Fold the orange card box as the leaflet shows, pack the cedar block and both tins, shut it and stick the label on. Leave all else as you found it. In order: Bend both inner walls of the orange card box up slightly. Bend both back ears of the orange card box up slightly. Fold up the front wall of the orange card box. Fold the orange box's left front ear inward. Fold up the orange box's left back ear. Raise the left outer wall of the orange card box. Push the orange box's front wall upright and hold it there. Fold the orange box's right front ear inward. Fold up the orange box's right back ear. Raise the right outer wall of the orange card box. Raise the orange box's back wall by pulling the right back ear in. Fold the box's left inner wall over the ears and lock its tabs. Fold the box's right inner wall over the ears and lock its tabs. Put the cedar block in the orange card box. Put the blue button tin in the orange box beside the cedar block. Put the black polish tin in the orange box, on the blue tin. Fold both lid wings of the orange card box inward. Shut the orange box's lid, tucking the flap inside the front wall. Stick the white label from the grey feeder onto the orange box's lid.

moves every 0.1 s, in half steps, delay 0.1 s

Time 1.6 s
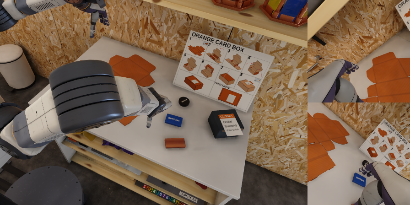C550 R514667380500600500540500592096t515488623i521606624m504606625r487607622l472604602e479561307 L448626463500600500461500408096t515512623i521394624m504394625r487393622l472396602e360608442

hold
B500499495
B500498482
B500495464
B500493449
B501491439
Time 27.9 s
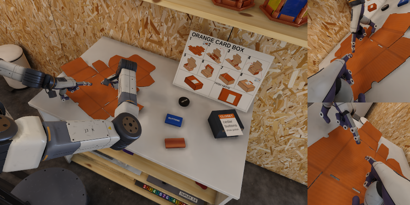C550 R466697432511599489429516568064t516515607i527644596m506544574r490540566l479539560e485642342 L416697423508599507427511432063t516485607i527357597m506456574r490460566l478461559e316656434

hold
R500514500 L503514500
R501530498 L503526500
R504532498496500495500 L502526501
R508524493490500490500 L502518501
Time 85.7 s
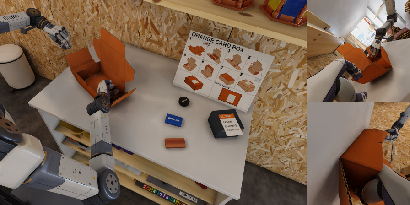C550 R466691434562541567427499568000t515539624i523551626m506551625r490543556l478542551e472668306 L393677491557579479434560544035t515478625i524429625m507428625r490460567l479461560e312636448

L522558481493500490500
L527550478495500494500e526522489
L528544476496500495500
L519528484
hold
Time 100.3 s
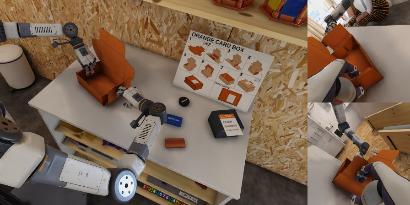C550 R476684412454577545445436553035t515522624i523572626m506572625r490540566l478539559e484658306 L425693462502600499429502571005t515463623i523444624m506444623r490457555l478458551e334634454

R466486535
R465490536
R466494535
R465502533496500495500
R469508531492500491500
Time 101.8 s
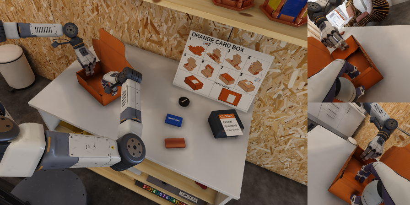C550 R460687427490599510428486568036t515522624i524572625m506574625r490540566l478539559e490646328 L425693462503600499429502571005t515463623i523444624m506444623r490457555l478458551e334634454

Ri499500500m500498500
R502502501500500500500
hold
hold
R502504501i500496500
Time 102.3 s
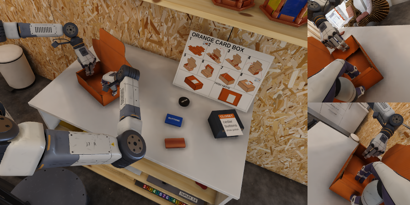C550 R460688428493599508428489569036t515521624i523572625m506573626r490540566l478539559e490645329 L425693462502600499429502571005t515463624i523444624m506444623r490457555l478458551e334634454

R503504500
R503506500t500505499i500499500m500497499
R503506500t500508499i500499500m500496499r500500499l501500499
R503506500t500508499m500496499r500500498l501500498
R503506500i500497499m500496499
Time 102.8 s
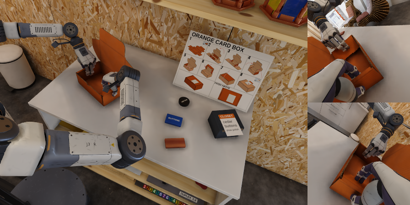C550 R461689427493599508428489569033t515523624i523570625m506571625r490540566l478539559e490646328 L425693462502600499429502571005t515463624i523444624m506444623r490457555l478458551e334634454

R503506500t500507499i500495499m500495499r500500498l500501498
R503506500t501508499i500495499m500494499r500501498
R503506500t501508498i499494499m500494498r500501498
R503506500t501509498i499494499m500494498l500500499
R503506500t501510498i499493499m500493498r500500498
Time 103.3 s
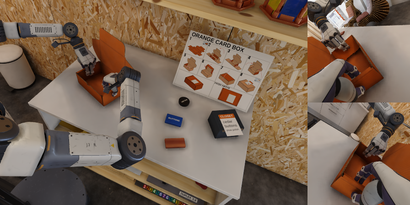C550 R461689427493599508428490569026t515528624i524568625m506568625r490541562l479540556e490646328 L425693462502600499429502571005t515463624i523444624m506444623r490457555l478458551e334634454

R503506500l500500499
R503506500t501510498i499493498m499494499l500500499
R503506500t501511497i499492498m499494498r500500499
R503506500t501511497i499492498m500493498r500501499l501501499
Rt501511497i500493498m500493498r500501499
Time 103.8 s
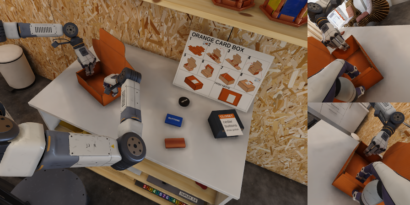C550 R462690426493599508428490569015t516534623i523563624m506563624r490541560l478540555e490646327 L425693462502600499429502571005t515463624i523444624m506444623r490457555l478458551e334634454

R502506501t501511497i500493498m500494498r500501499l500501499
R502506501t501512496i499493498m499494498r500500499l500500499
Rt501513496i499492498m499493498r500500498l500500499
Rt501514495i499491497m500492497
Rt501515495i499491497m500492497l500500499
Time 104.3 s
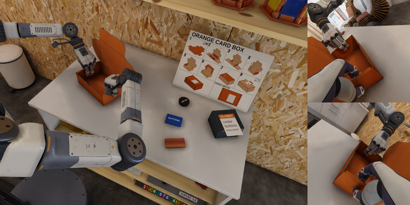C550 R462691426493599508428489569009t516537622i523560624m506560624r490542559l478541553e490646327 L425693462502600499429502571005t515463624i523444624m506444623r490457555l478458551e334634454

Rt501517494i499490497m500491497
Rt501518494r499501499
R499506502t501518493i498490496m499492496l500501499
R499512502t500514495i498492497m499493497r500501499
R499518502t500511496i499493498m500494498 Lt504482493i499508497m499506498
R500524503t500509497i500494498m500496499r500500499l500500499
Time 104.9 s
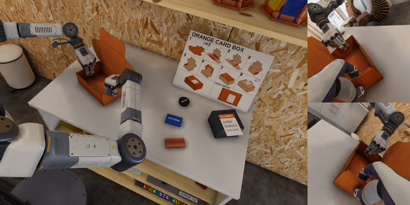C550 R463691425493599508428489569004t515539622i523558624m506558623r490543557l478542552e490646326 L425693462502600499429502571005t515463624i523444624m506444623r490457555l478458551e334634454

R500532503t500508498i500495498
R500534500t500507498m500497499
R501536498t501509497i499498500
R501536498 L500510500
hold
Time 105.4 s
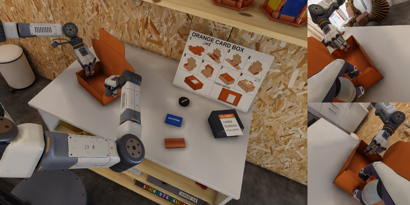C550 R462692426493599510428488569006t515536623i523557624m506557624r490543555l478542551e489647326 L425693462502600499429502571005t516463623i523444624m505444623r490457555l478458551e334634454

Rt501509497i500499499
hold
hold
Rt501509498
Rm500499499
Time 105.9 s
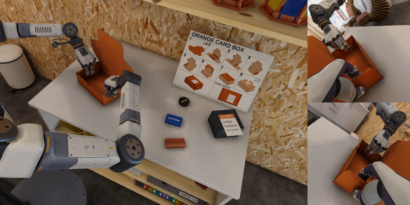C550 R463693426494599510428489568006t516536623i523557624m506557624r490543555l478542551e489647326 L425693462502600499429502571005t516463623i523444624m505444623r490457555l478458551e334634454

Rt501512497i499497500m500497499
Rt502521492i499493498m499493497l501500501
Rt503524489i499491497m499491496
R501530498t503526489i499490496m499490496l501500500
hold
hold
Rr500500501
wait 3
R501536498t503524490i498492497m500491496
R501542498t502523491m500492496
R501548498t502522491i498493497
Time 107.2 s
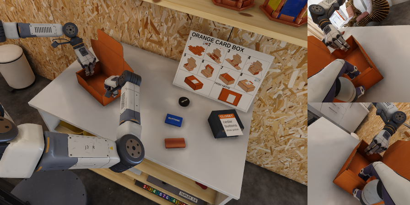C550 R463693426494599511428489568004t516537623i523556624m506556624r490544555l478542551e489647326 L425693462502600499429502571005t516463623i523444624m505444623r490457555l478458551e334634454

R501554498t502521491m499493496
R502556497t502521492m499493497
Ri499494498
hold
Rt502521492m500494497
hold
hold
Rt502520492
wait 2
R502542497492500504500 L502508501
R501530498495500504500 L502504501499500502500
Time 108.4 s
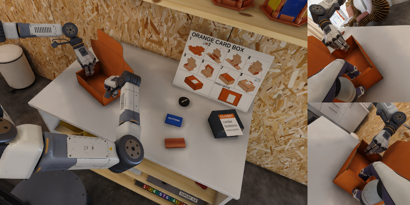C550 R463693426495599512428488568005t516536623i522555624m506555623r490544555l478542551e489648326 L425693462502600499429502571005t516463623i523444624m505444623r490457556l478458551e335634454

R501518498496502502500 L502502501
R504506501499500502500 L503500500500500500500t503483493i498509496
R520498497500496500500 L513494490500496500500
R538494493502492501500 L526490479498490499500
R553492490500488503500 L539492469500486500500
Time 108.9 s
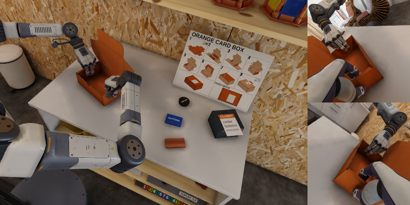C550 R464693426496599512426489567005t516537623i523556624m507557624r490543556l478542551e490647325 L425693461502600499428502570005t516463623i523444624m505444623r490457556l478458551e334634455

R558494489499484502500 L544496465500484500500
R561498489500484500500 L545500464501484498500
R560500490500484500500 L545500464501484498500
R560500490500484500500 L545502464500484500500
R558502489500484500500 L545502464498484499500
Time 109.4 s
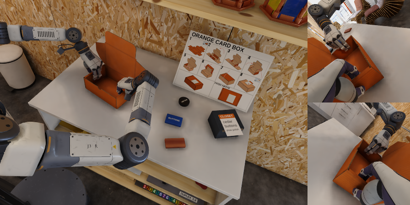C550 R480692423493599511418488556005t516537623i523556624m507557624r490543556l478542551e492643327 L436691452502600500419502559005t516463623i523444624m505444624r490457556l478458551e338636454

R557504491500484500500 L543504463498484499500e525506497
R554504491500484500500 L542504464500484500500e527504498
R543506493500486500500 L535506474501488498500e524506495
R531510496500490500500 L526510479501492498500
R516506499 L514508488500494500500
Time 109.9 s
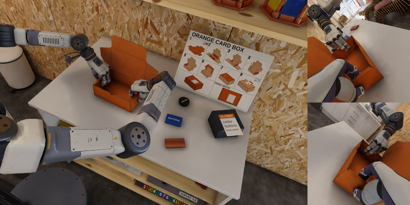C550 R494692420491599510411488544005t516537623i523557624m507557624r490543556l478542551e492639333 L448692443503600500412502547005t516464623i523444624m505444623r490457556l478458551e345638453

hold
R500504500
hold
Rt502514495i499494498m499494497 Lt501487496i499506498m500505498
Rt500505499i500498499m500498499 Lt500495499i500502499m500502499
Rt500499500i500501500m500501500 Lt500501500i500499500m500499500
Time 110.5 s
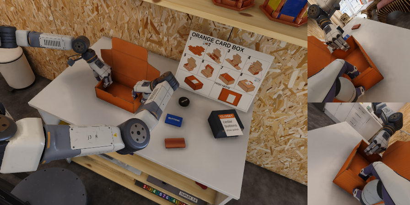C550 R497693420491599510410488542006t516536623i523557624m506557624r490543556l478542551e492638335 L449693442503600500411503545006t516465624i523444624m506444623r490457556l478458551e347638452

Rt500497500i500503500m500503500 Lt500503500i500497500m500497500
Rt500496500i500505500m500505500 Lt500504499i500495500m500495500
Rt500482501i500517501m500518501r500498503l500498504 Lt500512500i500487501m500485501r500500503l501502502
Rt500470500i500527501m500525501r500496506l500499503 L499500502i501489501r500501504l501503504
Rt500470500i500527501m500528501r500499507l501498506 Li501492501r500502507l500501504
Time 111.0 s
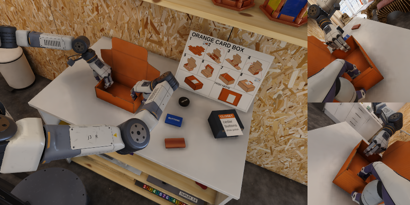C550 R496693420491599510410488542031t516524624i523569625m507570625r490542557l478540553e492638335 L450693442503600500411503545025t515473624i523434624m506433624r490457557l478459552e347639452

R500504500498500499500t499481500i501520500m500520500r500499507l501499504 Lm501498501l500501502
Rr500499506l500500503 Li500498501r499500506l500500502
Rr500500507l500500502 Lm500500501r499500506
Rt500499500r500500508 Lr500500506l501500502
R500508500r500501507 Lr500500506
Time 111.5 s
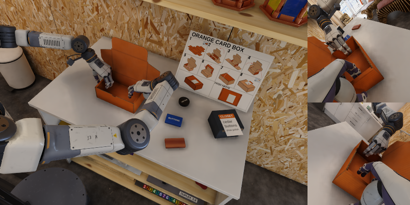C550 R497692420492599511410488542081t515499624i524594626m507595625r490539565l478539558e492638335 L449692442503600500411503545035t515479624i524428626m506428626r490459564l478460557e347638452

Rl500500501 Lr500500506l501500502
Rr499502505 Lr500500505l500500502
R499510502
R499506502r499501504 L500506500
R496492502493498500500r500501503 L500492500495498496500
R496474502489498502500 L500474500492496491500
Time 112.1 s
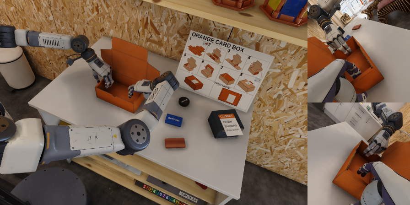C550 R497691419492599509410488542081t515499624i524594626m507595625r490540570l478539560e493637335 L449691442505600500410504544035t515479624i524428626m506428626r490460570l478461559e345638452

R495452504r500501500e512474507 L500452500492496491500r500499499
R496438499494500501500r500501497 L498438499495498494500r500499497
R494436491497506500500 L496434499
R494442481497516500500r500500498 L489440504498500499500r500500498
R494462455497536498500r500499498 L461456518498498499500
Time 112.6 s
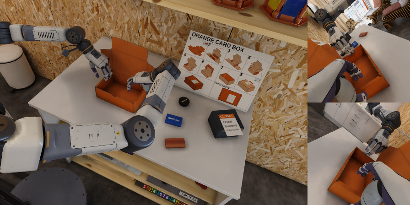C550 R495678419491599505411490545081t515499624i524594626m507595625r490541568l478539560e496632334 L449678442510599496410511542035t515479624i524428626m506428626r490459568l478461559e342635454

R490480430495556496500 L431472531498496499500r500501499
R484490412494566498500 L411482538500494497500
R483494407496570499500r500500499e514492345 L403484542500494497500e400468497
R483502410496570499500 L400488542498494499500e400462492
R484514412496568499500 L403488545497494498500
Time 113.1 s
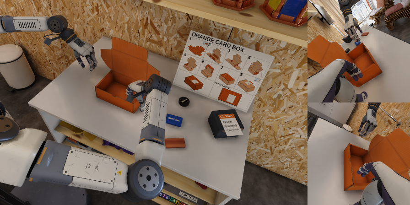C550 R492674396497600504453495588081t515499624i524595626m507595625r490540566l478539560e502632293 L426670452513599495408513537035t515479624i524428626m506428626r490460567l478461559e318627455

R484530415496564499500 L403488545497494498500
R484542418494560498500 L402488544500494497500
R485552421494556498500 L402488544500494497500
R488556426496552499500 L403488545498494499500
R492538451498534499500 L403488545498494499500
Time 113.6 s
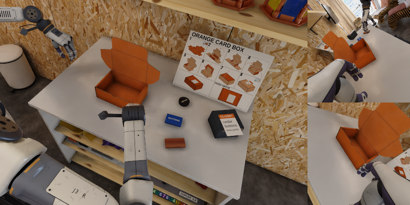C550 R489685374500600500506500600081t515499624i524595626m507595625r490540566l478539560e496627268 L400667464516599495407516532035t515479624i524428626m506428626r490460566l478461559e295615448

R498514483500514500500 L407488543498494499500
L440492530498496499500
R502502501 L478498513
hold
hold
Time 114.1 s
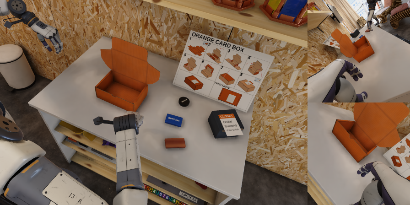C550 R488687372500600500512500599081t515499624i524595626m507595625r490540566l478539560e496626266 L386665470517598495406518529035t515479624i524428626m506428626r490460566l478461559e287607443

hold
hold
L498500499
R500500500 L497500498
hold
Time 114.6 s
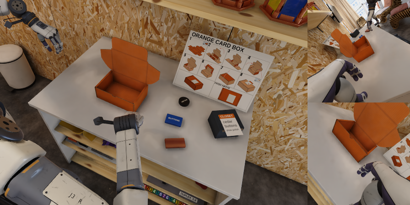C550 R488687372500600500512500599081t515499624i524595626m507595625r490540566l478539560e496626266 L386665470517598495406518529035t515479624i524428626m506428626r490460566l478461559e287607443

hold
hold
hold
B502495503
B505485507
B509472512
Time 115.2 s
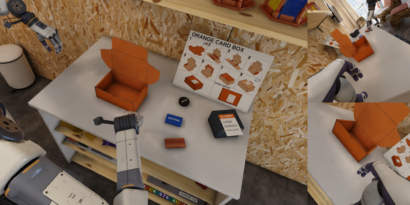C550 R488687372500600500512500599081t515499624i524595626m507595625r490540566l478539560e496626266 L386665469517598495406518529035t515479624i524428626m506428626r490460566l478461559e287607443

B513461517
B516452522
R503502500 B517445525
R500500500 B516441527
B516438528
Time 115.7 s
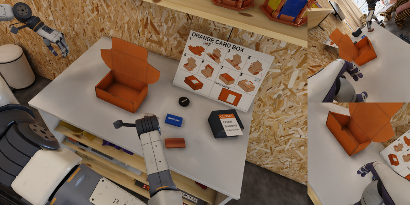C550 R509687371500600500504500600081t515499624i524595626m507595625r490540566l478539560e528626266 L399665460517598496404518521035t515479624i524428626m506428626r490460566l478461559e304607423

B515438528
B513439527
B511445524
B509452521
B506462517
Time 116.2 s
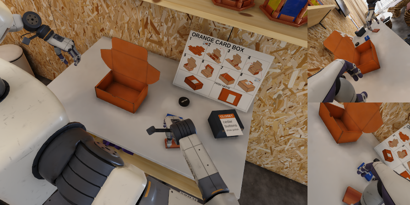C550 R531687368500600500495500600081t515499624i524595626m507595625r490540566l478539560e556626266 L414665447517598498402517513035t515479624i524428626m506428626r490460566l478461559e320607405

B503474512
B502485507
hold
hold
hold
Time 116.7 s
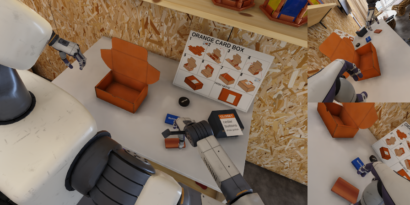C550 R541687367500600500491500600081t515499624i524595626m507595625r490540566l478539560e570626266 L421665442517598498402517509035t515479624i524428626m506428626r490460566l478461559e329607395

hold
hold
hold
hold
hold
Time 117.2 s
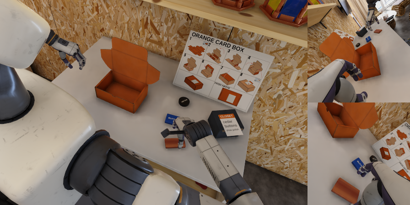C550 R540687368500600500491500600081t515499624i524595626m507595625r490540566l478539560e569626266 L420665442517598498402517509035t515479624i524428626m506428626r490460566l478461559e328607395

R497516500500502500500t500505500i500496500m500495500
R497534500500504500500
R497542500500504500500t500505500i500496500m500495500
R497540500t500505500i500496500m500495500
R497538500500502500500t500505500i500496500m500495500
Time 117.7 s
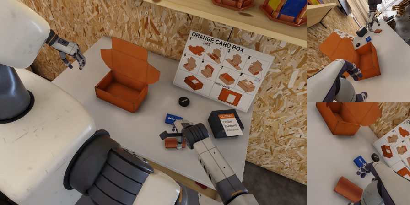C550 R540692368500600500493500600072t515503624i524591626m507590625r490540566l478539560e568629266 L420665442517598498402518509035t515479624i524428626m506428626r490460566l478461559e328607395

R499536498t500505500i500496500m500495500
R500522500t500505500i500496500m500495500
R500508500t500504500i500496500m500495500
Rt500504500i500496500m500495500
Rt500504500i500496500m500495500
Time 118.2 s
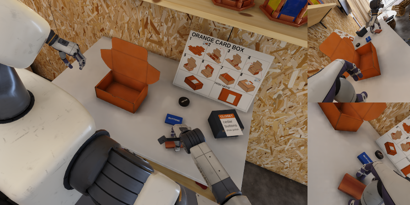C550 R539700368500600500494500600058t515511624i524584626m506582625r490540566l478539560e567633267 L420665442517598498402518509035t515479624i524428626m506428626r490460566l478461559e328607395

Rt500504500i500495500m500495500
Rt500504500i500495500m500495500
Rt500504500i500495500m500495500
Rt500504500i500495500m500495500
Rt500499500i500495500m500501500
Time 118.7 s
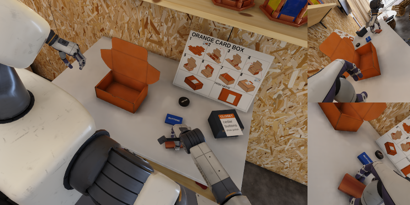C550 R539699368500600500494500600044t515516624i524576626m506574625r490540566l478539560e567633267 L420665442517598498402518509035t515479624i524428626m506428626r490460566l478461559e328607395

Ri500494500m500501500
Ri500497500
Rt501508499i500498499m500496499r500500499
Rt501516498i499496499m500493498r500500497l501500498
Rt501520496i499493498m500491497
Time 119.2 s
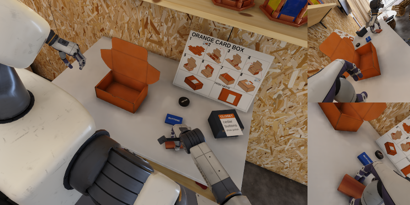C550 R539699368500600500494500600043t515515624i524572626m506574625r490540566l478539560e567633267 L420665442517598498402518509035t515479624i524428626m506428626r490460566l478461559e328607395

Rt501518497i499491498r500500497l501501497
Ri499490498m499491498r500500497
Rr500500497l501500498
Rr500500497l500500498
hold
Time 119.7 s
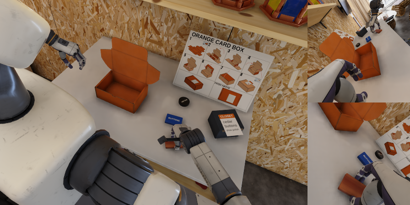C550 R539700368500600500494500600040t515518624i524572625m506573625r490540561l479540555e567633267 L420665442517598498402518509035t515479624i524428626m506428626r490460566l478461559e328607395

R500496500t501518497r500501497l500500498
R500478500
R498458501500498500500r500501497l500501498
R491448511500490500500
R478446524500480500500
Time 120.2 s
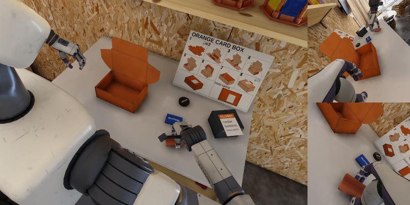C550 R539692368500600500491500600040t515517624i524572625m506573625r490541557l478541552e568630267 L420665442517598498402518509035t515479624i524428626m506428626r490460566l478461559e328607395

R457446545500462500500r500501499l500501499
R436444566500444500500
R425444578500434500500
R423448579500432500500
R423458579500440500500
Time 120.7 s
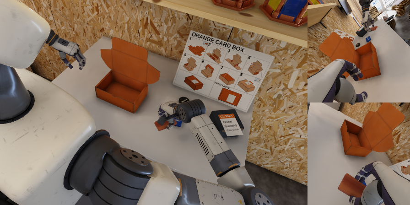C550 R524679383500600500450500587040t515517624i523572625m506573625r490542556l478542551e569633284 L420665442517598498402517509035t515479624i524428626m506428626r490460566l478461559e328607395

R425468578500450500500
R425480575500462500500
R428490573500470500500
R429498574500476500500
R428502576501480502500
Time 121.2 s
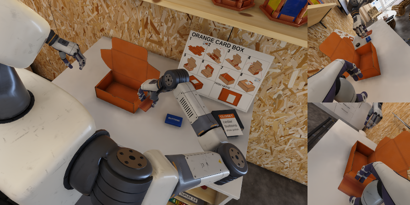C550 R505673403500600500420500561040t515517624i523572625m506573625r490542556l478542551e562637316 L420665442517598498402517509035t515479624i524428626m506428626r490460566l478461559e328607395

R425504575501482502500
R425502575500482500500
R426502574502480499500e434484589
R433502569502482499500
R459502544503490500500
